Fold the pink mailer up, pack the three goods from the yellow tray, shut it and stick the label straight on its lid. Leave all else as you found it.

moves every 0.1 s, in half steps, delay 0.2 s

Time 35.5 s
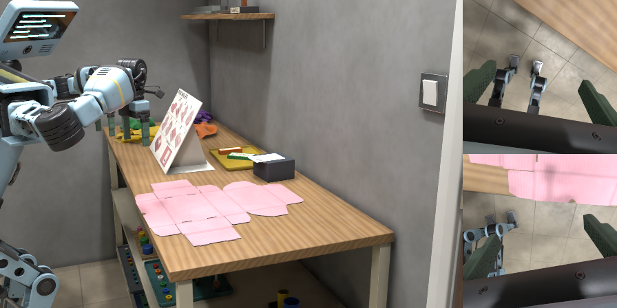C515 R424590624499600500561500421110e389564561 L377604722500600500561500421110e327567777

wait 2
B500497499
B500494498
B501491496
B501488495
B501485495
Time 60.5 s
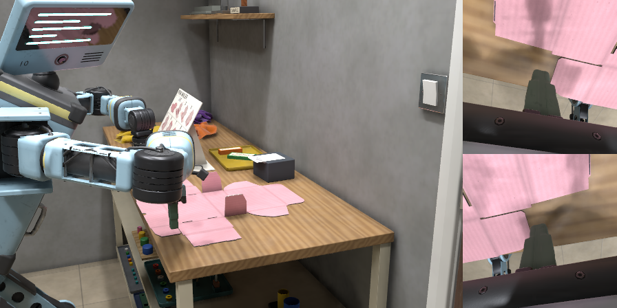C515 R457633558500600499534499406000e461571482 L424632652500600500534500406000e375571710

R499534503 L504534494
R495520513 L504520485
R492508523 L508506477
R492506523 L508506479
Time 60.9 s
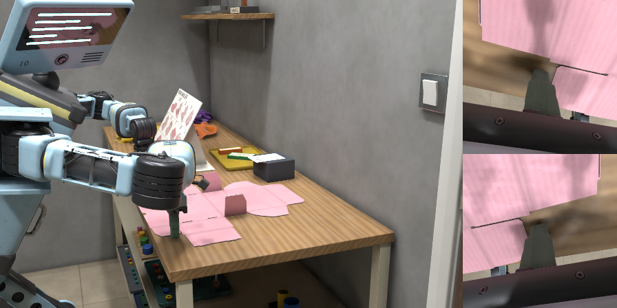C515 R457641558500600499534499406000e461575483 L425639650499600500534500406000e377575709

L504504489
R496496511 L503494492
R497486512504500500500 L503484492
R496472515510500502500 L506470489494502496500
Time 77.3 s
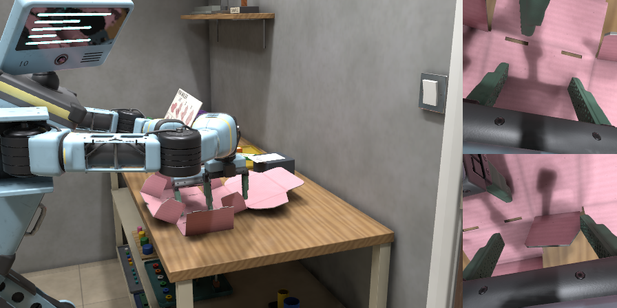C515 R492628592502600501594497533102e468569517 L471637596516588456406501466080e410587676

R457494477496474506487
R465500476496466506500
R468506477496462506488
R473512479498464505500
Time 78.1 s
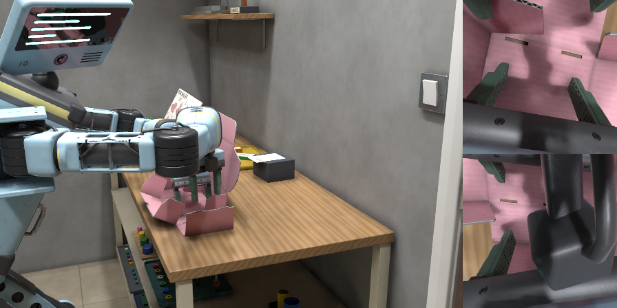C515 R478623584502600501577498564069e468567507 L471637596516588456406501466080e410587676

hold
hold
R499514494497500508500 L493462518505484511480e501464513
R499516492495502513500 L479416531509466520467e500432524
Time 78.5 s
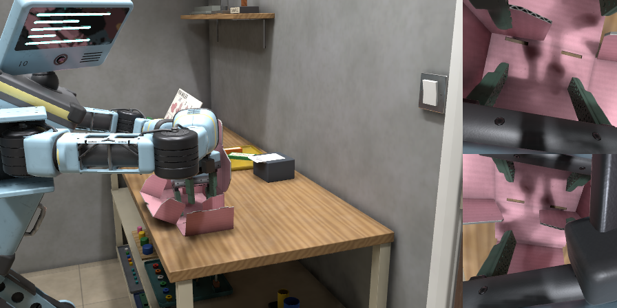C515 R476623583502600501575498566068e468567507 L471637596516588456406501466080e410587676

R500516491 L458416518507450517500
R499518494497502508500 L437458497507442510469
L427476484505436507500e491508510
L426476480504432505484e498540494
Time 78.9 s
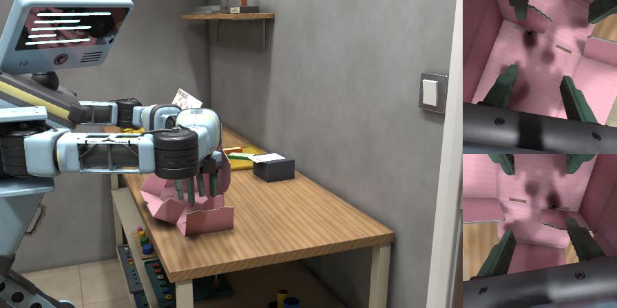C515 R475623583498600500575501566068e468567506 L465625600517591463416494447050e409577680

L424478481504428505500e508536479
L423478479504428505490
L431490467502428499500e529516446
L445512450495426489500e533534425
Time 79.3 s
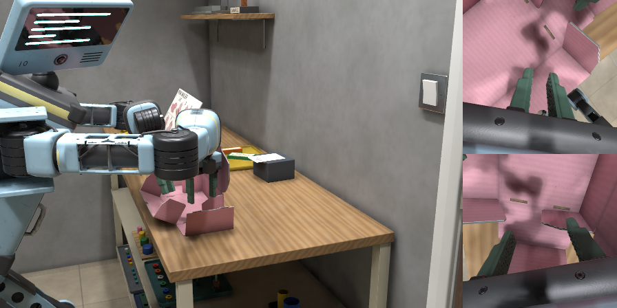C515 R475623583497600501575502566068e468568506 L449620596528593477452493413020e409581680

L454530435491424480490
L456534430491420475500
L468544437493434479500e527530386
L498566460495466489500e517494438
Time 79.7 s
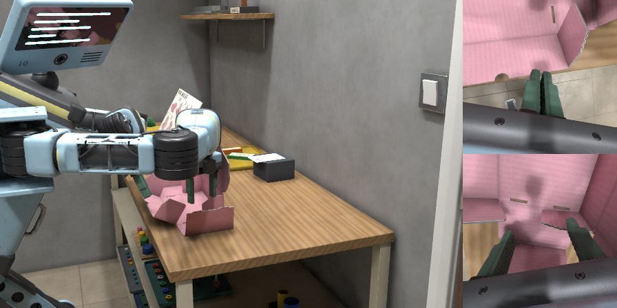C515 R475623583497600501575502566068e468568506 L436621587543590494504492400000e416587665

L529564487498490496500e510470489
L548528510e505468515
L551490517e501474523
L544466516e501474523
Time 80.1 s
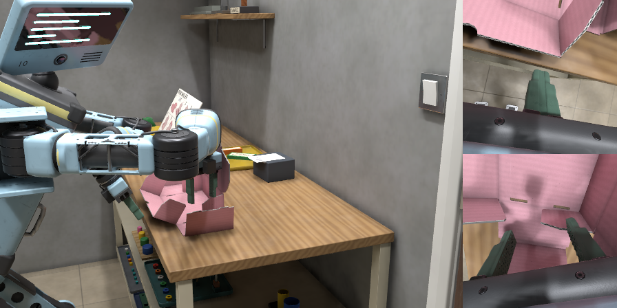C515 R475623583497600501575502566068e468567506 L434633577552585506532487406000e420588649

L541460515e502474519
L541468515e500478515
L543478514e499484513
L543486514e499486513
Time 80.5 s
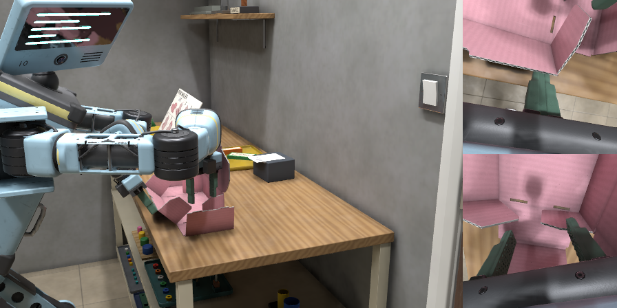C515 R475623583498600501575501566068e468568506 L442629580551586505532486406000e420582654

R500516496492504508500 L539492516
R498514496489512516500e502500519 L531498511
R496514502490522517500 L523502508500500500500
R493516505490532513500
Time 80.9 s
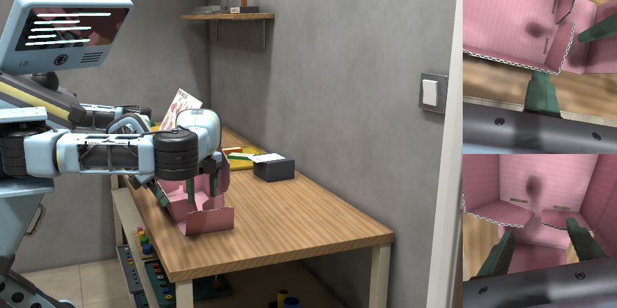C515 R476623583497600500576502565068e468568506 L451624583551586505532486406000e420580657

R492518508490540507500
R492518508491544504500
R492520506496536500500
R490522502502520488500
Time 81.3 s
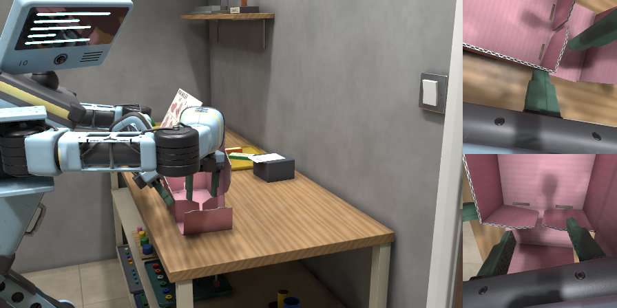C515 R475623585492600498588509547068e468567510 L454624584551586505532486406000e420579657

R491522500504506485500 L487488510500500504518
L452462530497502512500
L434448555493502518533
L444450583492502523500e464482594
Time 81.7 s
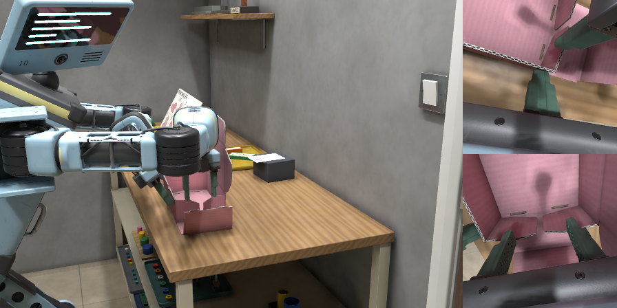C515 R474623586500600500595500532068e468566509 L454624584551586505532486406000e420579658

Re500502500 L465460605493504525523e448482607
L482468615492504523500e435488611
L497478619492504523523e425496604
L511488620493502525500e425498589
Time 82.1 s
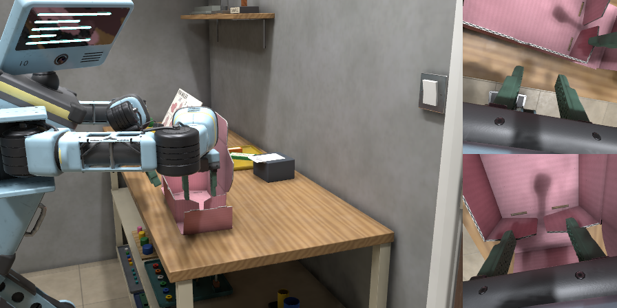C515 R474623587500600500595500532068e468566510 L441613601537593499532486406051e412575676

L520494622493502525523
L528500619492504523500
L536504617492504521522
L541510615492502523500
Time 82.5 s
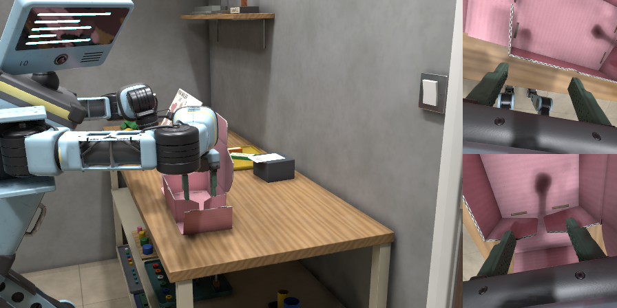C515 R474623586500600500595500532068e468566510 L442610627521598493532487406088e396575696

L535512590495502518500
L520508546
L506502513501500502500
hold
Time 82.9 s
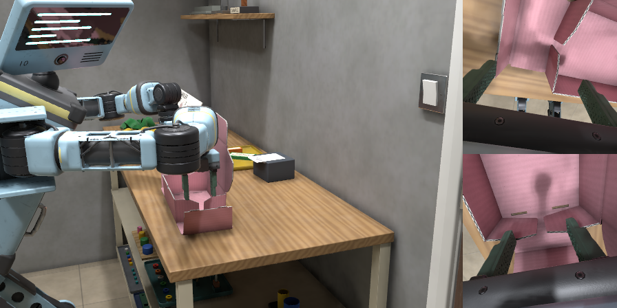C515 R474623587500600500595500532068e468566510 L450611650505599487532486406110e388576702

L501500497
hold
hold
L504502498
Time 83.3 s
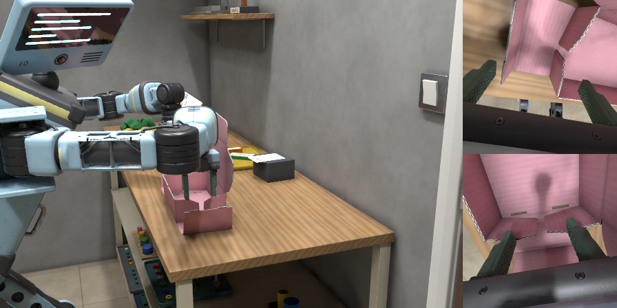C515 R474623586500600500595500532068e468566510 L450611651504599487532486406110e388576702

hold
hold
hold
L511520504498504501500
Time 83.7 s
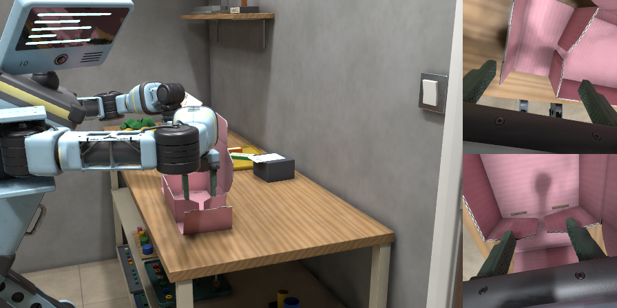C515 R474623586500600500595500532068e468566510 L451611651505599487532486406110e389576702

L521540508497508499500
L526552510495510498500
L527552506497508499500
L524568494512504503500e527514477
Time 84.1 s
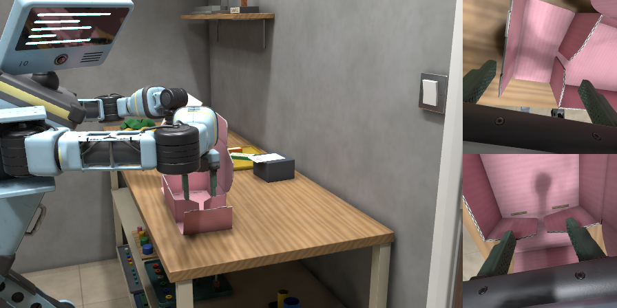C515 R474623586500600500595500532068e468566510 L454617652504599485528485405110e389578701

L520580480527502506495
L513572484524502505500
L505556491512500503500
L501540497
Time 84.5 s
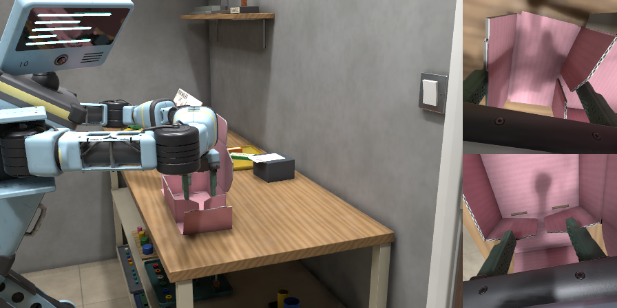C515 R474623587500600500595500532068e468566510 L458631650501600496525496403105e394582697

L501528497497500499486
L504516494
L504504485500500500500
L505486482511500504500
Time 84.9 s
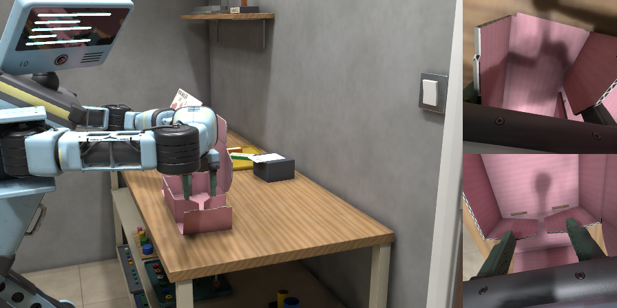C515 R474623586500600500595500532068e468566510 L459638650501600498526498403092e396586694

L506464478515500504500
L507446475482500495500
R497522497500500500500 L506442478443500485500e449504544
L504444485422500481500e426520556
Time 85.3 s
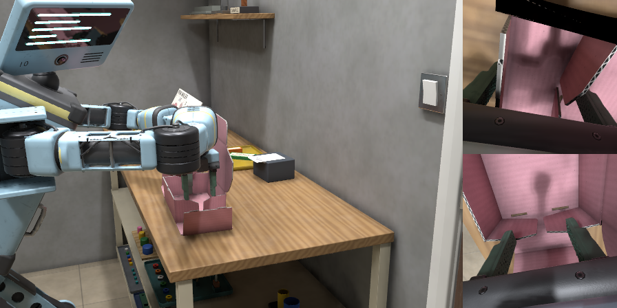C515 R474623586500600500595500532068e468566509 L459634648499600505526505404092e399583692

L504444485419500479503e425532548
R497522499 L505448482423500479500e432540534
L506452480430500480500
L509466466453496483500
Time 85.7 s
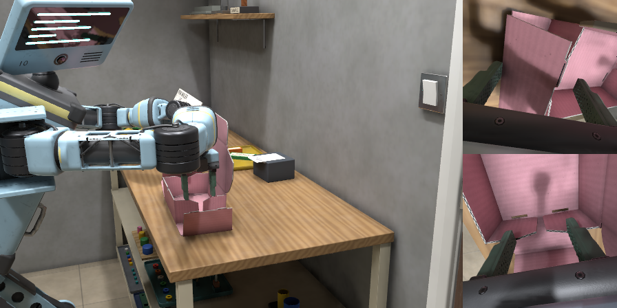C515 R473623586501600500595500532068e468565509 L460621646513588454523452415095e386587701

L514482452479490483500
L518498436494488485500
L518514431500488489500
L513530451503490492500
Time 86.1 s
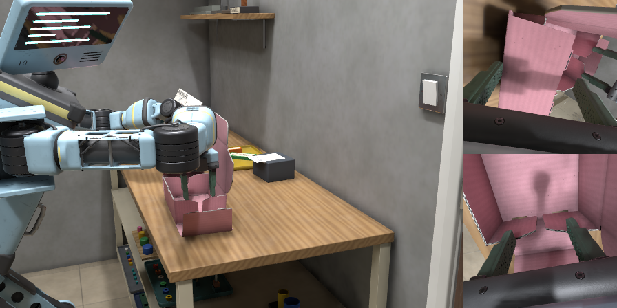C515 R473623586501600500595499532068e468565510 L461613641526571435518430431094e378592704

L508546477507494495483
L506544498517494499500
L506550498529494502470
L509548492549492498500
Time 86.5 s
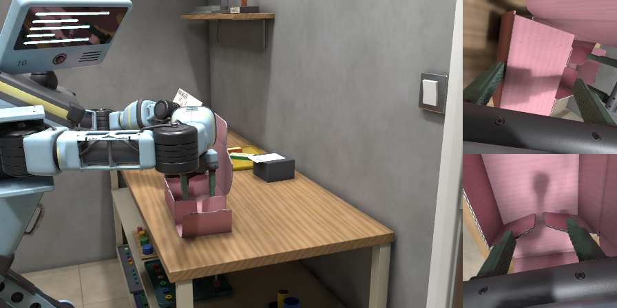C515 R473623586501600500595499532068e468565510 L463613635534574441519434428092e380592703

L512548493567490495496
L516558497574490490500e566474461
L520564502572492484494
L518540512556496478500
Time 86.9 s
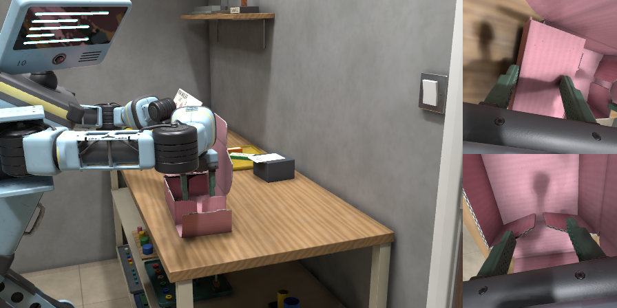C515 R473623586501600500595499532068e468566510 L462617635537589474524463410056e388586700

R503502501 L501502502503500501504
hold
hold
hold
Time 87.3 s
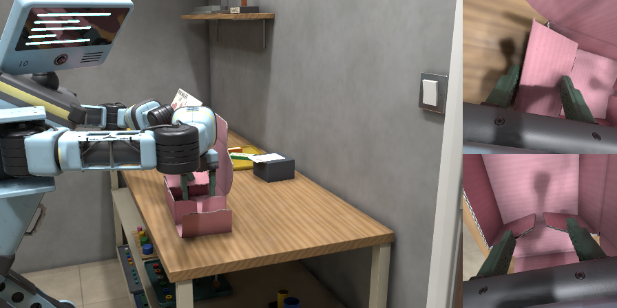C515 R473623586501600499595500532069e468566510 L464623635539591489525478406054e393585697

hold
hold
hold
hold
